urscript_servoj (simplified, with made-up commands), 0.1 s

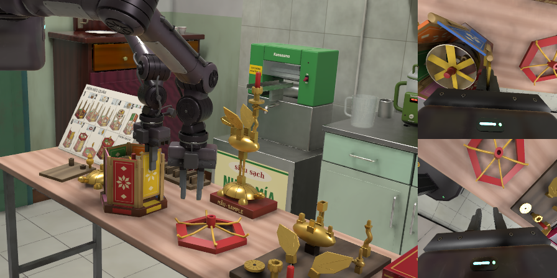R joints 91 50 -123 95 -57 -3 66, 460 -281 931, 0 1 -100, 93 -37 0, 26. L joints 84 10 -120 88 -59 -5 18, 425 25 904, 0 1 -100, 51 -86 0, 4. Torso joints 879. Base. Camera 129 -1418 1392, 30 92 -26, 95 -30 4
right: servoj([1.5818, 0.8692, -2.1463, 1.6644, -0.9989, -0.0437, 1.1543])
right: rq_move(194)
left: servoj([1.4688, 0.1818, -2.0987, 1.5338, -1.0251, -0.0881, 0.3177])
left: rq_move(246)
set_torso([0.879])
set_base([0.000, 0.000, 0.0000])

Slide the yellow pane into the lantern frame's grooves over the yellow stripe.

left: servoj([1.4358, 0.1702, -2.1137, 1.4956, -0.9984, -0.1011, 0.2960])
left: rq_move(255)
set_base([0.000, 0.000, 0.0001])
